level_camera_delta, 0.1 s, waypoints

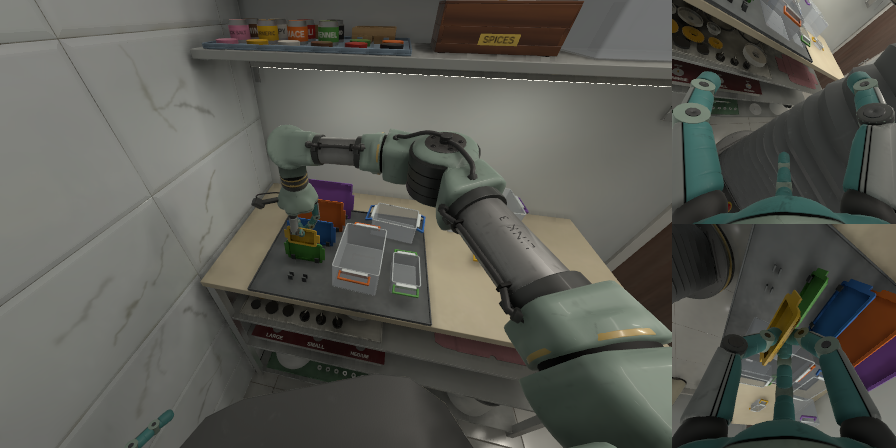R -85 442 479, 2 100 9, 24 -9 97, 1, tips 0 -11 146, 6 4 146, -6 4 147. L -238 527 41, 69 32 65, 43 -90 -2, 142, tips 0 82 147, 71 -41 147, -71 -41 147. Base. Camera 639, 0 66 75, 100 -1 0

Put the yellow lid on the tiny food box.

R504504507500500500499t500509496i490494494m511493493 L504500506500500500500 B543468423
